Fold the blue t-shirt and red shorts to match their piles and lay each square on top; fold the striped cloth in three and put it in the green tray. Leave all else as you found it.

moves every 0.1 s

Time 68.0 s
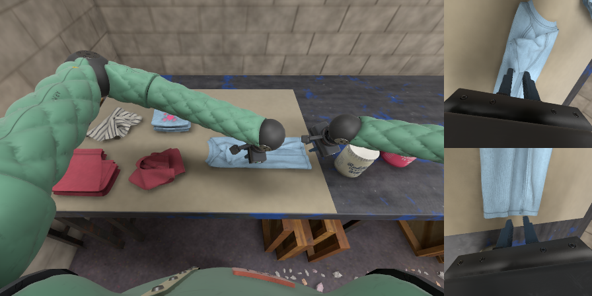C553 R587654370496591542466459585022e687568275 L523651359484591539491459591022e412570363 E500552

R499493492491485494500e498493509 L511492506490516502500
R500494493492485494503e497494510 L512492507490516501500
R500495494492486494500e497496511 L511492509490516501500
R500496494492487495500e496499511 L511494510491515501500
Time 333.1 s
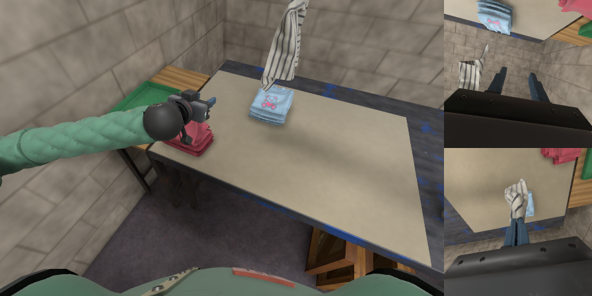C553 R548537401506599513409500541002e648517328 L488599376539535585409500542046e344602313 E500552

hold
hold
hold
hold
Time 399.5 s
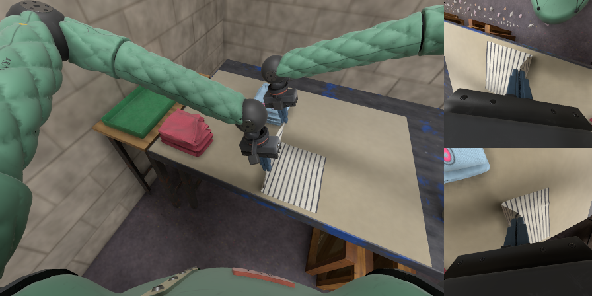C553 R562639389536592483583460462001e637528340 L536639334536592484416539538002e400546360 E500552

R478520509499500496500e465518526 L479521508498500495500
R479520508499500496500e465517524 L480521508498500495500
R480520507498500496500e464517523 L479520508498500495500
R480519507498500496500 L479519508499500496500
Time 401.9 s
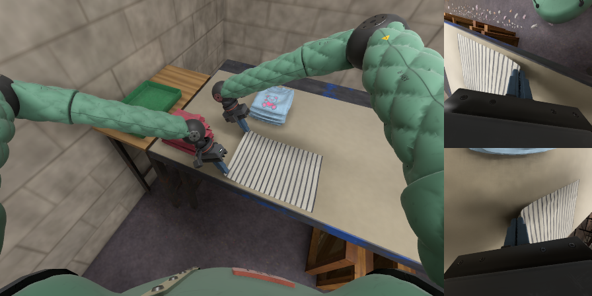C553 R530668404553581476574441466001e591551363 L504669348553581476426559534002e363571340 E500552

R501499499 L503498499
R502499499
hold
L501499499
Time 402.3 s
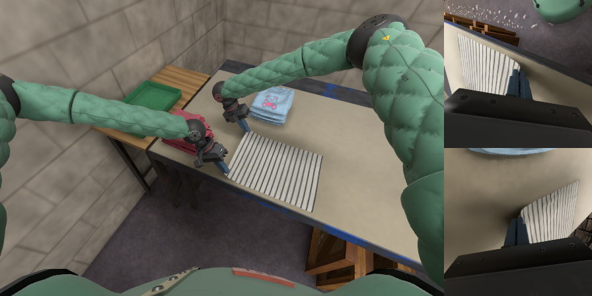C553 R530669404553581476574441466001e591551363 L505668348553581476426559534002e363571340 E500552

hold
hold
R501496499501500502500e497501501 L502496499501500501500
R502493499502500504500 L503493498502500503500
R504490498502500505500 L504491497503500506500
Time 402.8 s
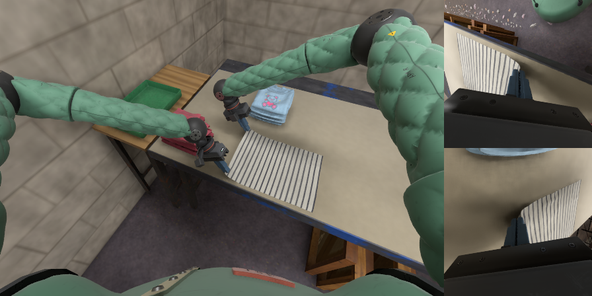C553 R531667404551583477576445465001e593549362 L506667348551583477425556535002e364570341 E500552

R506489497502500506500 L505489497503500507500e517483513
R507488496503500507500 L507489497503500508500e518482514
R508487496504500508500 L508488496503500508500e519482514
R509487495504500509500 L509487494504500509500e524484515
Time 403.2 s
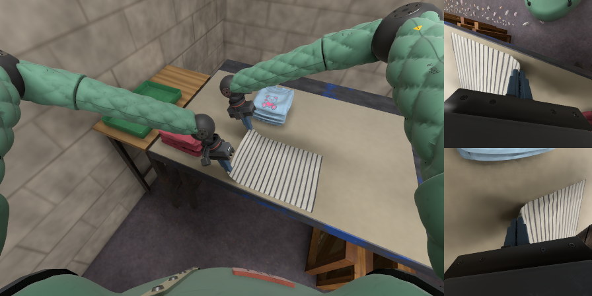C553 R533663403542589481581454463001e601545360 L508663347542589481419546537002e370562346 E500552

R511487494504500510500 L511486494505500510500
R514487493505500510500 L514486493505500511500
R516487492505500511500 L516487492505500511500
R519487491505500512500 L519488491505500512500
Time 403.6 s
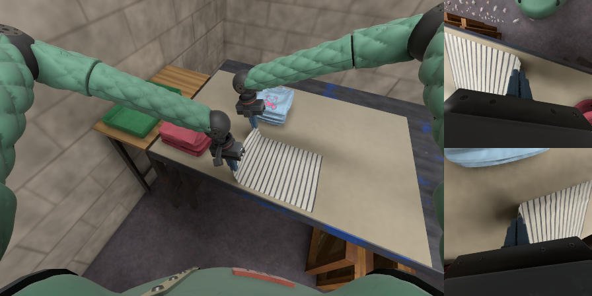C553 R538658400528595487587469461001e616542354 L513658345528595487413531539002e382553353 E500552

R521488490505500512500 L521489490506500512500
R522490489505500512500 L523490489506500512500e553481519
R524492488506500513500 L524492487506500513500
R525494487506500513500 L525494487506500513500
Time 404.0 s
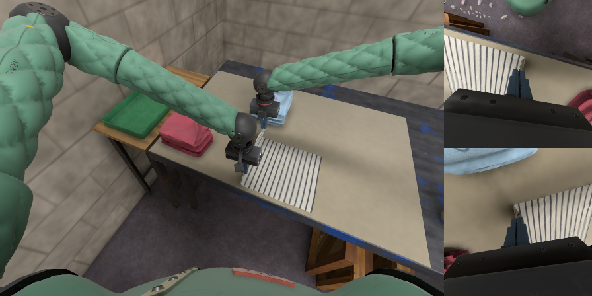C553 R547656396511599495590488459001e635542343 L522656341511599495410512541002e402546361 E500552

R526498486506500513500 L526497486506500514500
R525499487506500513500e542511466 L526499487506500514500
R525501487506500513500e539512465 L525501487506500513500e564492507
R525503488506500513500e538515463 L524504487506500513500e565495504
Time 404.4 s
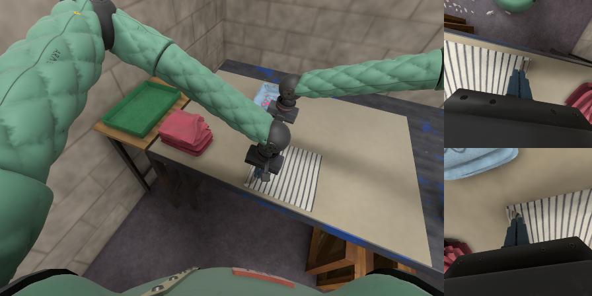C553 R558655391492600504591509459001e654543327 L533655336492600504409491541002e428540365 E500552

R524505487506500513500e536517463 L523505488506500513500e564499501
R522508488506500513500e531518465 L522509488506500512500e562505498
R520510489506500513500e527518466 L520510489506500512500e559505496
R518511491505500512500 L518510491506500512500
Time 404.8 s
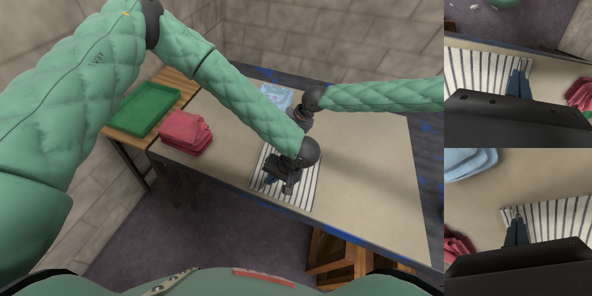C553 R567659387474596512587528461001e668550312 L541659332474596511413472539002e453540365 E500552

R516512491505500511500 L516512492506500511500
R513512492505500511500 L513513492505500511500
R510512493505500510500 L511512493504500510500e535522493
R509512495504500509500e509514484 L509511494504500509500e524533495
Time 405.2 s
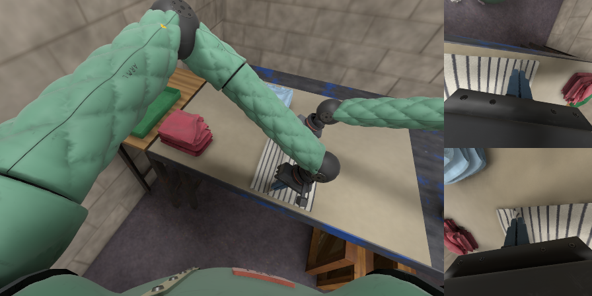C553 R572664385461590518582543463001e675555300 L547664329460590517418456537002e471543362 E500552

R506511495504500509500e506511489 L506511496504500508500e515540495
R504509497504500508500e505510490 L505510497504500508500e514534496
R503510496503500507500e504513491 L504510496504501507500e516528495
R503507497503500506500e503512493 L503507497504501506500e517519494
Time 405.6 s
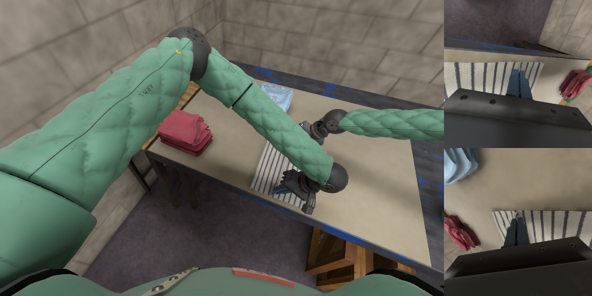C553 R574669384451584522577554465001e678559294 L549669328451584522423446535002e477557360 E500552

R503505498503501505500e502509495 L502506498503500505500
R501502498502501503500e500506499 L501503498
R499500499
hold
